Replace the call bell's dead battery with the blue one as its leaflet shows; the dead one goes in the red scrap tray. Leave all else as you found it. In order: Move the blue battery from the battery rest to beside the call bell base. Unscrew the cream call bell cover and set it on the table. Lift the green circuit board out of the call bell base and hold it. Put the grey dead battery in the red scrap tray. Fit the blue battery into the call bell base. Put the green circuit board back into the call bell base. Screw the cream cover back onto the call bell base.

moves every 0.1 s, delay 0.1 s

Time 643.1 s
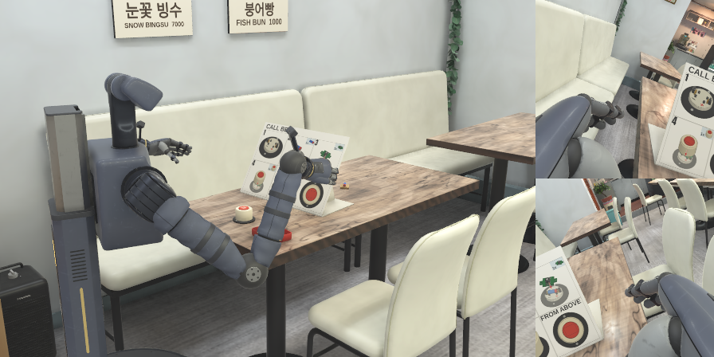C516 R534621677485552584598495520096t515488623i521606624m504606625r487607622l472604602e487668606 L420635798587545480468519407096t515512623i521394624m504394625r487393622l472396602e352685743

hold
R500498500 L500498500
R500494500e500494500 L500494500e500494500
R500488500e499488500 L500488500e500488499
R500482500e499482500 L500482500e500482498
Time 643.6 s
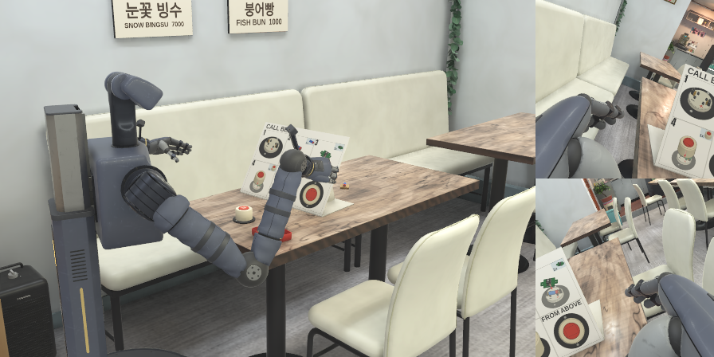C516 R534619677485552584598495520096t515488623i521606624m504606625r487607622l472604602e487667606 L420633798587545480468519407096t515512623i521394624m504394625r487393622l472396602e352684744

R500478500e500478500 L500478500e500479500
R500473500e503475501 L500474500e499476504
R500474500e503476501 L499474500e499477504
R500478500e501478500 L499477500e500478502
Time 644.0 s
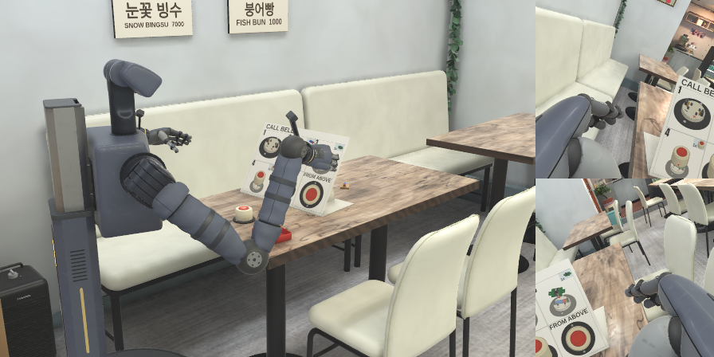C516 R534608677485552584598495520096t515488623i521606624m504606625r487607622l472604602e487658606 L420623798587545480468519407096t515512623i521394624m504394625r487393622l472396602e352675744

R500480500e500480499 L500479500e500479500
R500479499e500479500 L501479500e500479500
R499478499e500479500 L500479500e500479500
R499480500e499480500 L500480500e500480499
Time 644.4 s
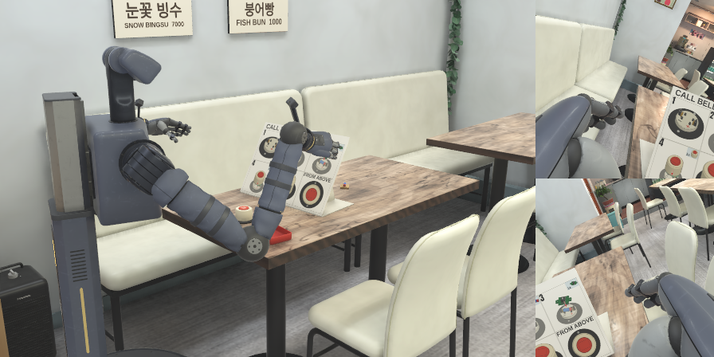C516 R534599676485552584598495520096t515488623i521606624m504606625r487607622l472604602e488648606 L420613798587545480468519407096t515512623i521394624m504394625r487393622l472396602e352666745

R500480500e499480500 L500480499e500480499
R500480500e500479500 L500479499e500480499
R500479500e500479500 L500479500e500479500
R500479500e500479500 L500479500e500479500
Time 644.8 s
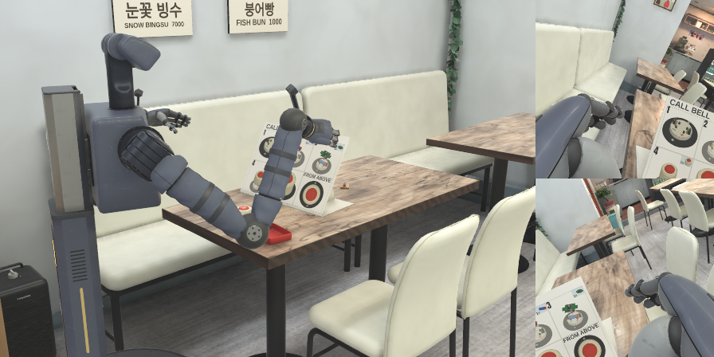C516 R534590677485552584598495520096t515488623i521606624m504606625r487607622l472604602e488639606 L420604797587545480468519407096t515512623i521394624m504394625r487393622l472396602e352657745

R500479500e500479500 L500479500e500479500
R500479500e500479500 L500479500e500479500
R500479500e500479500 L500479500e500479500
R500481500e499480500 L500481500e501480498
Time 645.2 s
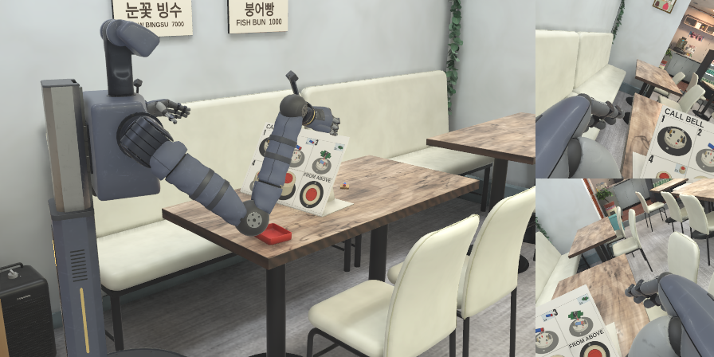C516 R534581677485552584598495520096t515488623i521606624m504606625r487607622l472604602e488630606 L420595798587545480468519407096t515512623i521394624m504394625r487393622l472396602e352648745

R500485500e496483499 L500485500e501482495
R500490500e496489499 L500490500e501488495
hold
hold
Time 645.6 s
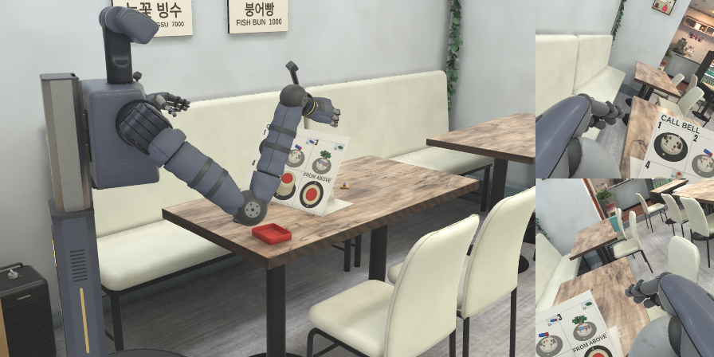C516 R534576677485552584598495520096t515488623i521606624m504606625r487607622l472604602e487623606 L420590798587545480468520407096t515512623i521394624m504394625r487393622l472396602e352640743

hold
R500499500
hold
B500500499
B500500493
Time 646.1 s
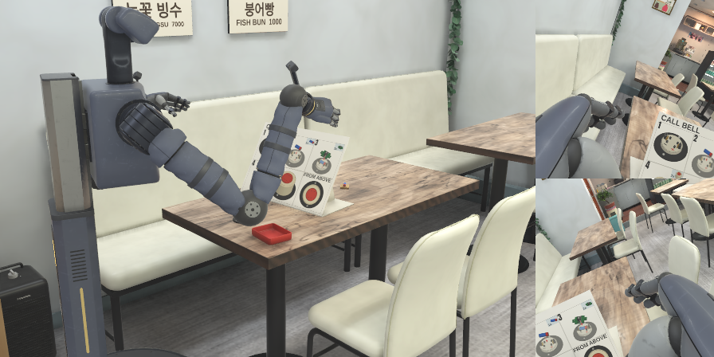C516 R534576677485552584598495520096t515488623i521606624m504606625r487607622l472604602e487623606 L420590798587545480468519407096t515512623i521394624m504394625r487393622l472396602e352640743

B500500483
B500500471
R500500498 B500500460
L501499499 B500500450
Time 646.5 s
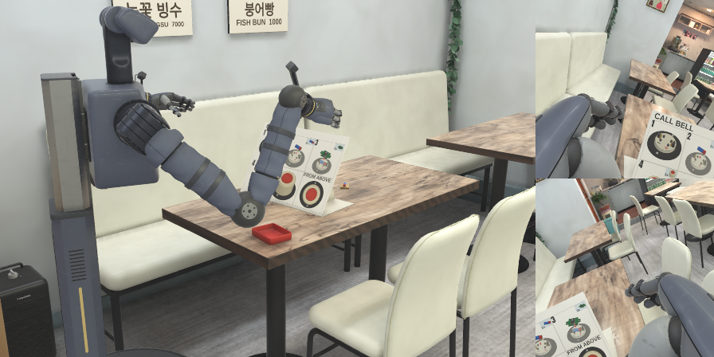C516 R535576670489552585599495515096t515488623i521606624m504606625r487607622l472604602e484623602 L426590796586545476464519409096t515512623i521394624m504394625r487393622l472396602e357640745

R500500498 B500500442
L501500499 B500500434
B500500428
R500499499 B500500424
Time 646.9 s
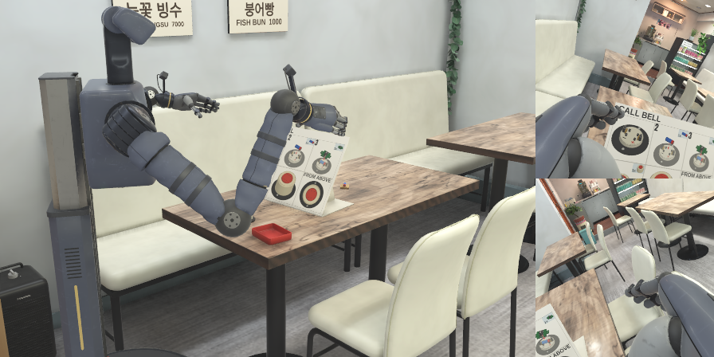C516 R536576644504552586600495499096t515488623i521606624m504606625r487607622l472604602e475623586 L450590787581545462449519416096t515512623i521394624m504394625r487393622l472396602e373640748

L500499499 B500500422
R500499499 B500500420
B500500421
B500500423
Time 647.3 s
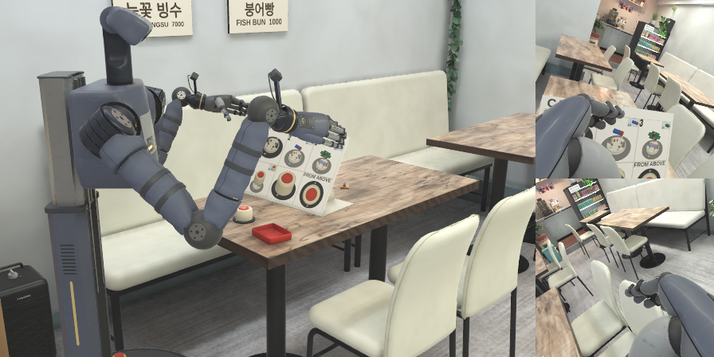C516 R530576609523552582597495476096t515488623i521606624m504606625r487607622l472604602e457623567 L480590768569545444431519430096t515512623i521394624m504394625r487393622l472396602e396640749

B500500428
B500500434
B500500441
R500500501 B500500449
